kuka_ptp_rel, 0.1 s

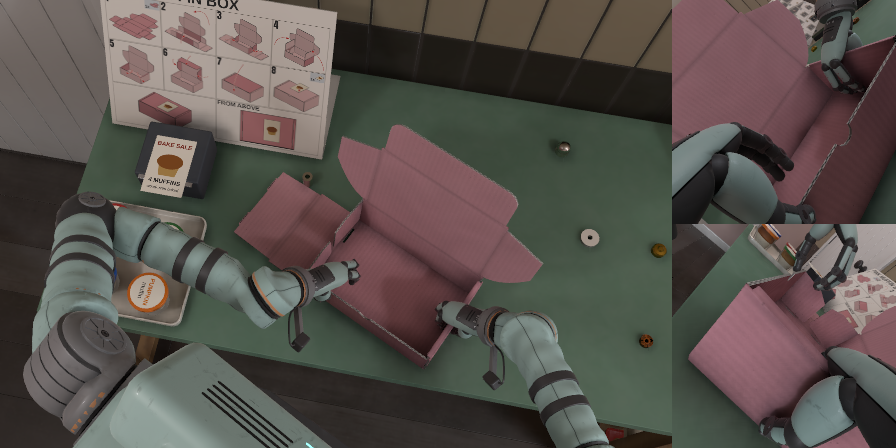R joints 52 42 -69 81 115 -48 -48, 455 -85 21, 1 10 -99, 5 99 10, 5, tips 13 26 104, 18 43 105, 4 44 105. L joints 38 50 -68 129 28 -82 94, 386 101 93, 16 -6 -98, -93 33 -18, 35, tips 13 -16 104, 18 -63 105, 4 -63 105. Torso joints 297. Base. Camera 69 -109 1347, 30 21 -93, 57 -82 0

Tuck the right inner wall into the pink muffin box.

R: GRIP(0.0)
L: PTP_REL {A1 2.52, A2 1.99, A3 0.05, A4 0.44, A5 3.13, A6 2.34, A7 -3.60}
L: GRIP(28.1)
L: SET_thumb({thumb_x 0.1, thumb_y -1.3, thumb_z 0.0})
L: SET_index({index_x 0.0, index_y 1.7, index_z 0.0})
L: SET_middle({middle_x 0.0, middle_y 1.7, middle_z 0.0})
